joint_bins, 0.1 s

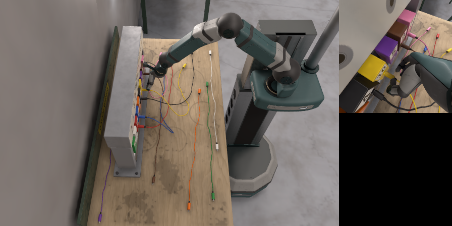R joints 102 49 92 18 89, -44 -628 119, 53 -41 -75, -83 -6 -55, 14, tips 17 27 106, 17 68 108, 6 44 71. Torso joints 703. Base. Camera 892 -505 1340, -54 0 -84, 0 100 0

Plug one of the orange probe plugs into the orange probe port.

127 119 141 122 126 35 128 128 128 128 128 128 128 128 128 128 128 128 128
